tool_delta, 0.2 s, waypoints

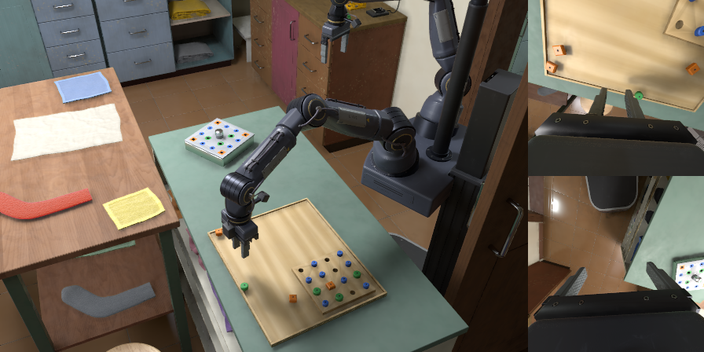R 254 849 1734, 0 100 0, -67 0 -74, 110. L -71 1060 967, 0 100 1, 60 1 -80, 33. Base. Camera 1157, 0 64 77, 100 1 0

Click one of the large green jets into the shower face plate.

R500500500500500500500 L477544511499500486500 B500500500
